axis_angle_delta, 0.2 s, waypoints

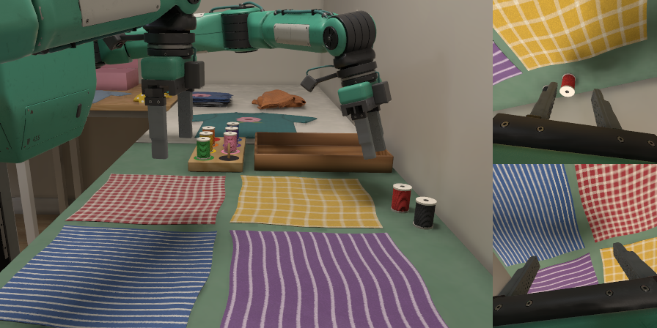R 452 -216 156, 0 0 -100, 0 100 0, 110. L 763 -15 104, 28 -11 -95, 38 93 0, 51. Base. Camera 664 -848 321, -15 94 -29, 99 16 1

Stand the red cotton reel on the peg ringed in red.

right position: 0.0 0.0 0.0; rotation: -0.47 0.88 -0.01 0.1
left position: 2.1 -1.4 -1.3; rotation: -0.30 -0.69 0.66 2.3
base: 0.0 0.0 0.0
